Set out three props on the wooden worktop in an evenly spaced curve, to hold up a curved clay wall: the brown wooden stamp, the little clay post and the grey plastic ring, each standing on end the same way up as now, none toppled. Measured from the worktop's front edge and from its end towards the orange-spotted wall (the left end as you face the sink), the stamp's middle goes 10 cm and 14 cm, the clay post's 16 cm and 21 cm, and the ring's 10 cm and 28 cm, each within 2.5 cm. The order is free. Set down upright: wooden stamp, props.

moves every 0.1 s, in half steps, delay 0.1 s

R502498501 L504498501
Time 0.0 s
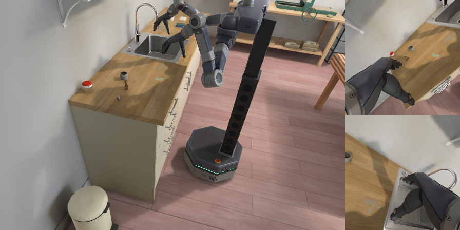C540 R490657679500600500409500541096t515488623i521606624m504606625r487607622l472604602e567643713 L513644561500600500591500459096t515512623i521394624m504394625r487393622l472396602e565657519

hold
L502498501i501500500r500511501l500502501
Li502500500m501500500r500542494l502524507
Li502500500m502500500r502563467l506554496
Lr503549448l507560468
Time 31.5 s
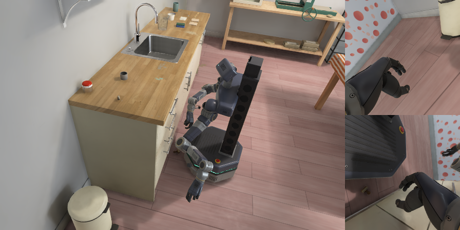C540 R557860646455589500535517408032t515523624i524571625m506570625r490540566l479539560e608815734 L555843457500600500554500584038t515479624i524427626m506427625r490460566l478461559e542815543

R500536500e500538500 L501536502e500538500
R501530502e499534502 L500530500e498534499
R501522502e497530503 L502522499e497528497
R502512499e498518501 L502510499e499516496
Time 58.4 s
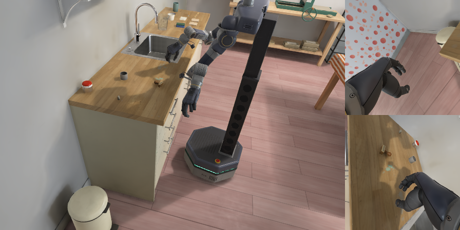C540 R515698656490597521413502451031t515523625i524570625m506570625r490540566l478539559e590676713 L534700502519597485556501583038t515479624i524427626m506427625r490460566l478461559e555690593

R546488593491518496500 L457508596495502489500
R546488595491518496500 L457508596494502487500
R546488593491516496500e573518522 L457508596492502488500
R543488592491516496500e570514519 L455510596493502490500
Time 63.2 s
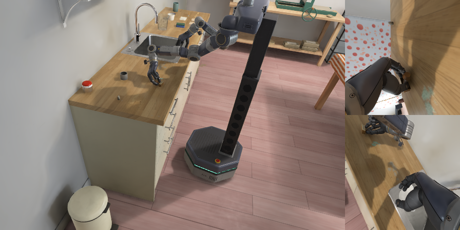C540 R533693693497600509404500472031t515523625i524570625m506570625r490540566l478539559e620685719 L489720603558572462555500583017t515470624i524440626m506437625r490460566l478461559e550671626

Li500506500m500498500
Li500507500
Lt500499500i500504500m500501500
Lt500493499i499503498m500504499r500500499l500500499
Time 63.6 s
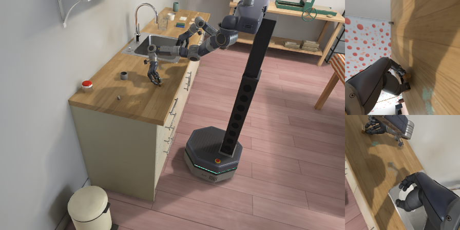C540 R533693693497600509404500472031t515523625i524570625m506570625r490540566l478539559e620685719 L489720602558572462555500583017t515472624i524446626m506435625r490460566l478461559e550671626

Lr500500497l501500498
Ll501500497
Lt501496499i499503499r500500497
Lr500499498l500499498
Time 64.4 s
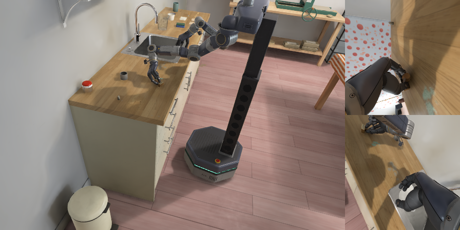C540 R533693693497600509404500472031t515523625i524570625m506570625r490540566l478539559e620685719 L489718603558572462555500583011t514469624i524446625m506439624r490459561l479460555e551671626

L502446487506502507500e517498516
R501498498 L503448476514504511500
L504466463520506517500
L505484453523508521500
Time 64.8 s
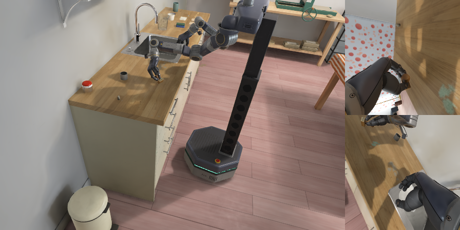C540 R533693693497600508404500472031t515523625i524570625m506570625r490540566l478539559e620685719 L489709598550580467558497582011t514469624i524447625m506439624r490459561l479460555e557673628

L504492451523508522500t502496499m500501500r500500499l500500499
L503496451523508522500
L503496453523508522500
L503496453523508522500
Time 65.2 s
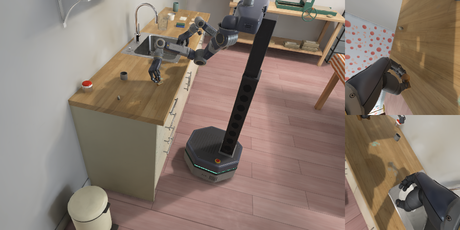C540 R533693693497600509404500472031t515523625i524570625m506570625r490540566l478539559e620685719 L489708588534592481564493577010t515468624i524446625m506440624r490459560l478460554e564679625

L503496453524508524500
L504496451526508524500e515514487
L504496451525508522500
L503498453523508522500
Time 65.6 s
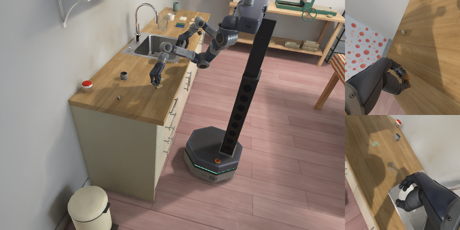C540 R533693693497600509404500472031t515523625i524570625m506570625r490540566l478539559e620685719 L489708578517599498570490571010t515468624i524446625m506440624r490459560l478460554e567683622

L503498453524508524500
L503498451524508524500
L503498451525508522500
L503498451525508522500
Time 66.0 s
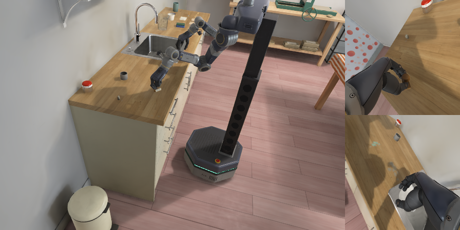C540 R533693693497600509404500472031t515523625i524570625m506570625r490540566l478539559e620685719 L488707569500599515576490564010t515468624i524446625m506440624r490459560l478460554e567686617

L503500453526508524500
L503500453524510524500
L503500453523508522500e469500473
L503500453525508522500e461496472
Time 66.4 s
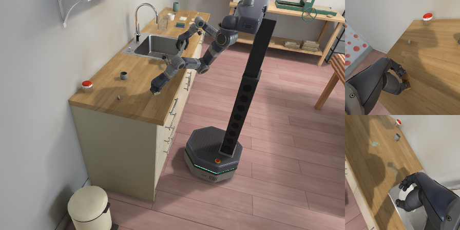C540 R533693693497600509404500472031t515523625i524570625m506570625r490540566l478539559e620685719 L488707559485593534582492557010t515468624i524446625m506440624r490459560l478460554e562687611

L503500453526508524500
L503500453526508524500
L501500454526508524500
L502508456523508522500
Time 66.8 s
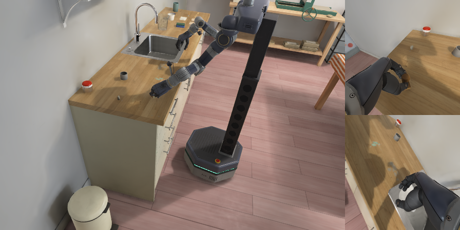C540 R533693693497600509404500472031t515523625i524570625m506570625r490540566l478539559e620685719 L487707549472581552586496551010t515468624i524446625m506440624r490459560l478460554e553686602

L501520460520506519500
L502528472515504514500
L503528489
L502520499501500502500
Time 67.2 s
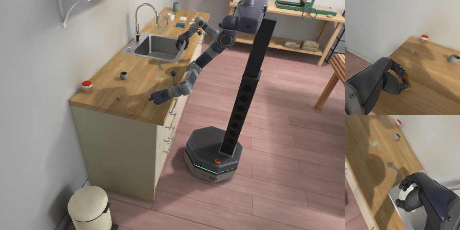C540 R533693693497600509404500472031t515523625i524570625m506570625r490540566l478539559e620685719 L487712543466571562588500547010t515468624i524446625m506440624r490459560l478460554e549686595

L502508501
hold
hold
hold
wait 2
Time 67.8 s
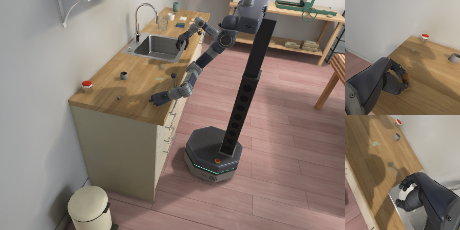C540 R533693693497600509404500472031t515523625i524570625m506570625r490540566l478539559e620685719 L487714543466571562588500548010t515468624i524446625m506440624r490459560l478460554e550686595

L502498501
hold
L502498501
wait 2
L501498502496500493500
L501500502490500488500
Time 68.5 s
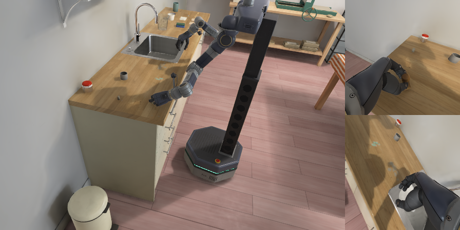C540 R533693693497600509404500472031t515523625i524570625m506570625r490540566l478539559e620685719 L487714544468573561588499548010t515468624i524446625m506440624r490459560l478460554e550687595

L498500501487500485500
L500502500486500481500
L498502501489500484500
L500502500491500490500
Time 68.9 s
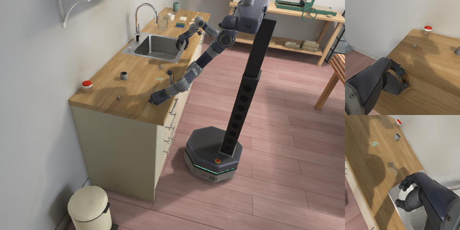C540 R533693693497600509404500472031t515523625i524570625m506570625r490540566l478539559e620685719 L487715543476581554588493548010t515468624i524446625m506440624r490459560l478460554e550687596

L502504499
L502506501497500497500e495498504
Le493496504
hold
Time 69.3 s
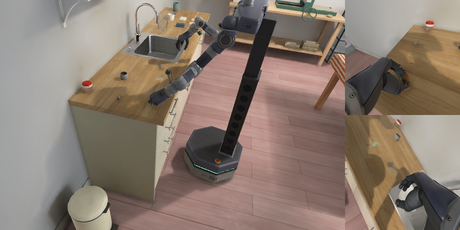C540 R533693693497600509404500472031t515523625i524570625m506570625r490540566l478539559e619685719 L487716544480583551587492548010t515468624i524446625m506440624r490459560l478460554e550686597

hold
Lt501498500i499502500
Lt500501500i500501500
Lt500502500i500499500m500498500
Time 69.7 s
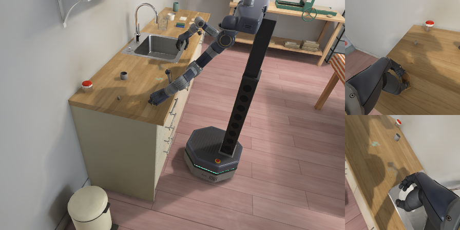C540 R533693693497600509404500472031t515523625i524570625m506570625r490540566l478539559e620685719 L487716544480583551587492548011t515469624i524446626m506440624r490459560l478460554e550686597

Lt500503500i500497499m500497500
Lt500503500i500495500m500495500
Lt500507500i500488500m500492500r500500502l500500501
Lt500509500i500483500m500490501r500501503l501501502
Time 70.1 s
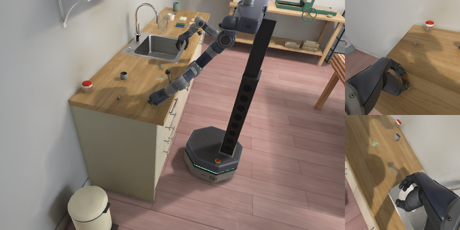C540 R533693693497600509404500472031t515523625i524570625m506570625r490540566l478539559e620685719 L487716544480583551587492548021t514473624i524440626m506435624r490459560l478460555e550686597

Lt500506500r500501504l501501504
Lm500494501
Lr500500502
Lm500496501r500500502l500500501
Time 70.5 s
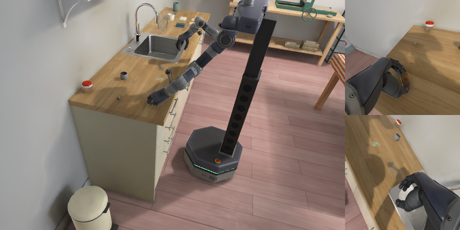C540 R533693693497600509404500472031t515523625i524570625m506570625r490540566l478539559e620685719 L487716544480583551587492548037t514479624i524427625m507428625r490460564l479461558e550686597

Ll500500501
Lm499497501
Lm499497501
Lt501500500
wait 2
L503490495t500501500i499499500m500496501
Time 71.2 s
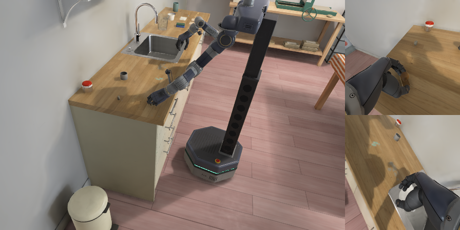C540 R533693693497600509404500472031t515523625i524570625m506570625r490540566l478539559e620685719 L487716544480583551587492548038t515479624i524426625m506427625r490460566l479461559e550686597

L505476488m500496502
L505452482m500499500
L498438478498502499500m500502499
L464448490489506497500
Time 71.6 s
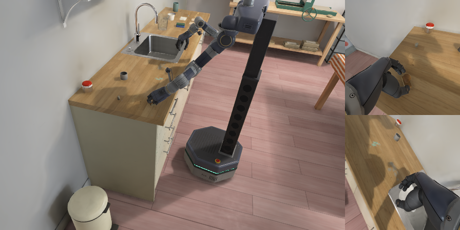C540 R533693693497600509404500472031t515523625i524570625m506570625r490540566l478539559e619685719 L487708541480584551587492548041t515480624i523426625m506423626r490460566l479461559e545684594

L426470505477508494500t500498500i500503500m500505500
L405492517471510492500t500496500i500501500m500502500
L401506525471510492500t500498500i500502500m500502500
L400510527471510492500t500497500i500502500m500502500e476476511
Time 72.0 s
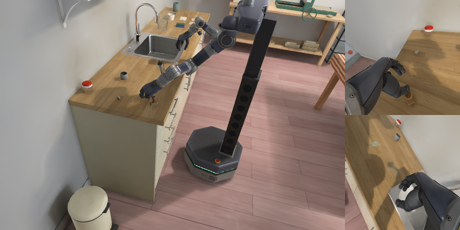C540 R533693693497600509404500472031t515523625i524570625m506570625r490540566l478539559e620685719 L473703541486591539590494544036t515478624i523427625m506427625r490460566l479461559e540680593

L400512527471510494500t501492499i500505500m500505499r500499498l500500498e471470508
L400512527471510494500t500499500i500501500m500501500r500499500l501500500
L401512527471510494500t500503500r500500501l500500501
L412512526474510495500
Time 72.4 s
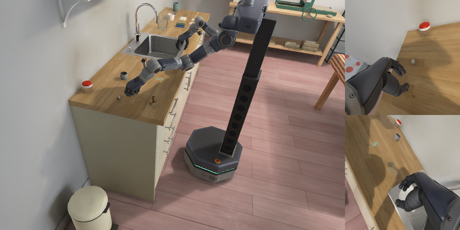C540 R533693693497600509404500472031t515523625i524570625m506570625r490540566l478539559e620685719 L451706546495598520593497538027t516473624i523431625m506431625r490459565l479461558e534674594

L425510522476508495500
L444508516482504497500
L465504510489502499500
L487502506
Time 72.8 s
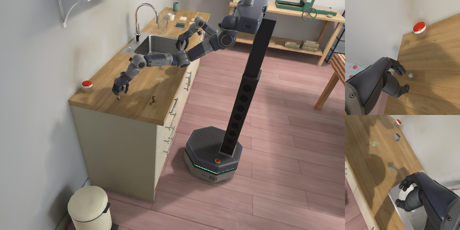C540 R533693693497600509404500472031t515523625i524570625m506570625r490540566l478539559e620685719 L433709550500600502595499532034t515478624i523429625m506429625r490460566l478461560e527666590

hold
hold
hold
L497508503
